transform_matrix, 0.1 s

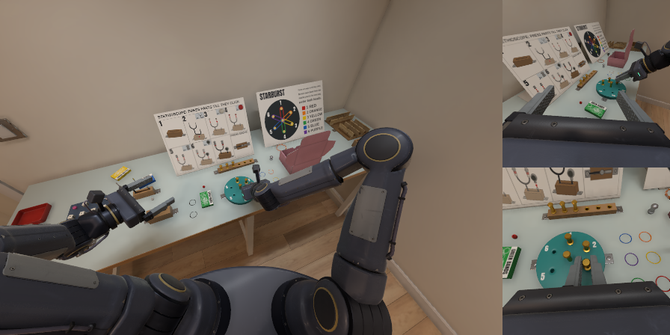R 490 5 55, 68 27 -68, 37 -93 0, 14. L 367 300 204, 77 -59 -24, -63 -77 -12, 110. Base. Camera 51 0 672, 66 0 -75, -1 -100 0
right matrix: 0.632 0.368 0.682 0.490 0.250 -0.930 0.270 0.005 0.734 0.000 -0.679 0.055; gripper: 0.014
left matrix: 0.110 -0.626 0.772 0.367 -0.243 -0.770 -0.590 0.300 0.964 -0.123 -0.236 0.204; gripper: 0.110
base: 0.000 0.000 0.000

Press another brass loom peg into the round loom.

right matrix: 0.631 0.367 0.683 0.490 0.249 -0.930 0.270 0.004 0.735 0.000 -0.678 0.048; gripper: 0.000
left matrix: 0.108 -0.626 0.772 0.367 -0.243 -0.770 -0.590 0.300 0.964 -0.124 -0.235 0.204
